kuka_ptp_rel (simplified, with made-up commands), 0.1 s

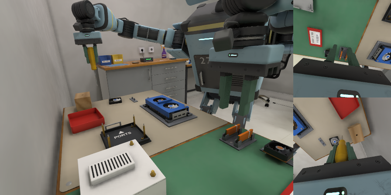R joints 144 54 -105 75 104 -97 -33, 567 -423 238, 1 3 -100, 80 -59 -1, 27. L joints 119 32 -83 84 -90 97 -148, 578 176 146, 0 -1 -100, -35 -94 1, 33. Torso joints 380. Base. Camera 912 239 274, -69 -65 -32, -67 74 -6

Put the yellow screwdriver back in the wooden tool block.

R: PTP_REL {A1 -1.05, A2 -1.89, A3 0.02, A4 -6.23, A5 -0.63, A6 -0.23, A7 6.96}
R: GRIP(0.0)
